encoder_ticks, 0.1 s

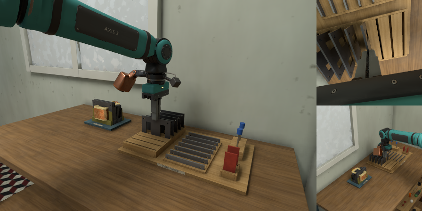R joints 37 12 91 0 77 -104, 626 -431 106, 0 0 -100, -92 40 0, 3. Camera -12 -509 324, 96 10 -27, 11 -99 1
2473,2180,3089,2049,2923,865,3

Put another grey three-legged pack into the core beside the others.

2472,2174,3037,2049,2980,866,0
